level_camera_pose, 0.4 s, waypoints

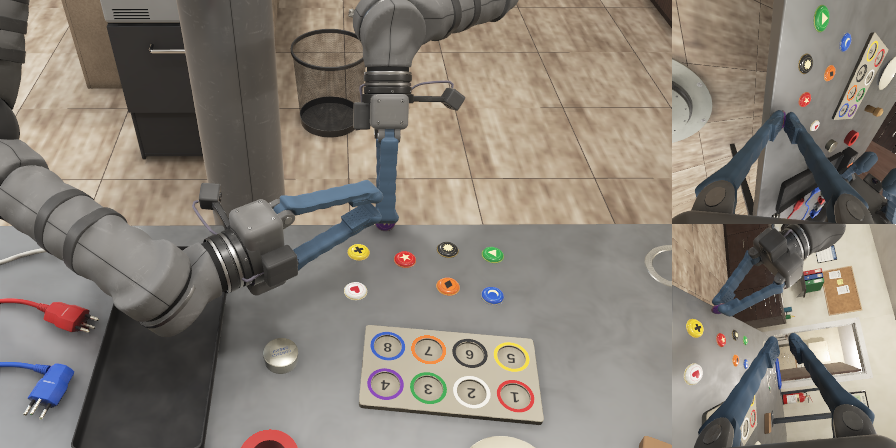R 36 518 573, 85 0 52, 0 -100 0, 16. L 69 624 670, 0 84 -54, 1 -54 -84, 2. Camera 1383, 0 69 72, 100 0 0
R509630393585500552500400500016 L517656418500584446501446416002

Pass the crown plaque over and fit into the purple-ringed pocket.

L518648414481573434492432427000
